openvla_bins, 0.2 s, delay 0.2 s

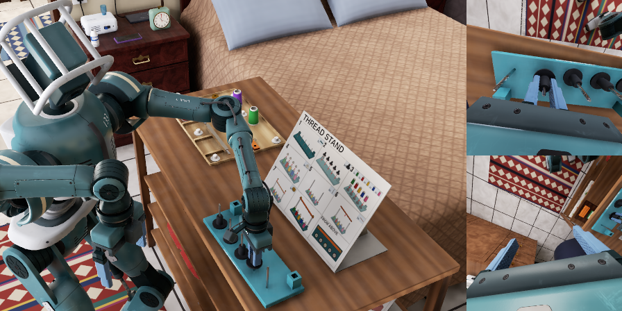R -220 212 1136, 0 80 60, 43 -54 72, 110. L 59 280 1544, 0 80 60, -39 -55 74, 20. Base. Camera 1220, 0 -80 -60

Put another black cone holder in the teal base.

128 128 128 128 128 128 255 128 132 131 128 128 128 1 128 128 128
